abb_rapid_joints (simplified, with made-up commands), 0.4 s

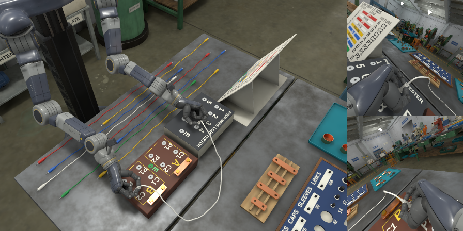R joints 24 42 -36 57 -7 -28 104, 767 -263 86, 76 46 -47, 52 -85 0, 0, tips 17 35 106, 19 56 108, 6 45 63, -10 43 55, -22 42 50. L joints -32 43 32 59 -50 -33 104, 758 91 111, 77 -42 -47, -48 -88 0, 1, tips 18 -36 106, 19 -57 107, 6 -46 62, -10 -44 55, -22 -42 51. Torso joints 554. Base. Camera 1149 -499 1058, -42 46 -78, 74 67 -1
T_ROB_R: MoveAbsJ [24.2,41.6,-35.5,57.0,-6.6,-27.8,103.9], v10, fine, tool0;
T_ROB_R: g_MoveTo 0.5;
T_ROB_R: Set_thumb [17.2,35.2,106.3];
T_ROB_R: Set_index [18.6,55.9,107.8];
T_ROB_R: Set_middle [6.4,45.3,62.6];
T_ROB_R: Set_ring [-10.4,43.3,55.4];
T_ROB_R: Set_little [-22.1,41.9,50.4];
T_ROB_L: MoveAbsJ [-31.8,43.1,32.0,58.7,-50.4,-32.8,103.6], v10, fine, tool0;
T_ROB_L: g_MoveTo 0.6;
T_ROB_L: Set_thumb [18.3,-35.7,106.0];
T_ROB_L: Set_index [18.9,-57.0,107.0];
T_ROB_L: Set_middle [6.5,-45.7,61.6];
T_ROB_L: Set_ring [-10.3,-43.6,55.4];
T_ROB_L: Set_little [-21.9,-41.6,50.6];
Set_torso [554.0];
Set_base [0.0,0.0,0.0];

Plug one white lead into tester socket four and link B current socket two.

T_ROB_R: MoveAbsJ [24.3,41.6,-35.6,57.0,-6.5,-27.9,103.9], v10, fine, tool0;
T_ROB_R: g_MoveTo 0.0;
T_ROB_R: Set_thumb [18.3,43.5,102.6];
T_ROB_R: Set_index [20.5,45.9,100.3];
T_ROB_R: Set_middle [6.4,45.3,62.7];
T_ROB_R: Set_ring [-10.6,43.4,55.3];
T_ROB_R: Set_little [-21.6,41.9,50.5];
T_ROB_L: MoveAbsJ [-31.6,43.1,32.0,58.8,-50.0,-32.8,103.2], v10, fine, tool0;
T_ROB_L: g_MoveTo 0.0;
T_ROB_L: Set_thumb [18.5,-42.8,103.0];
T_ROB_L: Set_index [20.5,-48.6,101.2];
T_ROB_L: Set_middle [6.5,-44.7,62.8];
T_ROB_L: Set_ring [-10.8,-43.2,55.2];
T_ROB_L: Set_little [-21.5,-41.6,50.8];
Set_base [-0.2,0.2,0.0];
